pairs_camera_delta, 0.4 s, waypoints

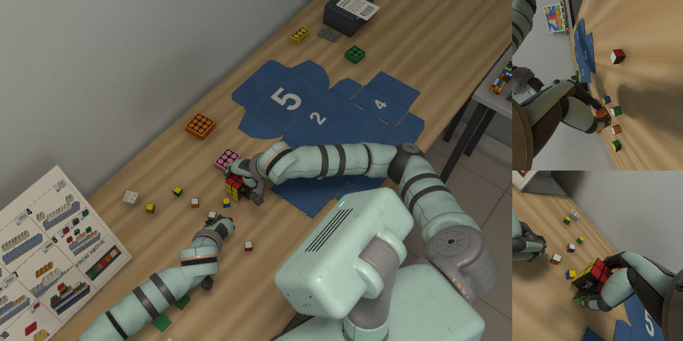R -33 37 1280, 1 54 84, -78 -52 34, 50, tips 12 10 104, 20 72 105, 6 73 105. L -105 128 1253, -42 -10 90, -80 50 -32, 6, tips 14 -26 104, 14 -52 105, 6 -37 53. Base. Camera 1185, -1 -54 -84

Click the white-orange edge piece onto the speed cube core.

R: position x=+0 y=+1 z=+1 grip=-15 thumb thumb_x=+5 thumb_y=+45 thumb_z=-17 index index_x=-2 index_y=-24 index_z=-4 middle middle_x=-1 middle_y=-24 middle_z=-6 | L: position x=+0 y=+0 z=+0 grip=-6 thumb thumb_x=+1 thumb_y=-10 thumb_z=-3 index index_x=+1 index_y=+10 index_z=-3 middle middle_x=+0 middle_y=+0 middle_z=+0 | base forward=+0 left=+0 turn_left=+0.0
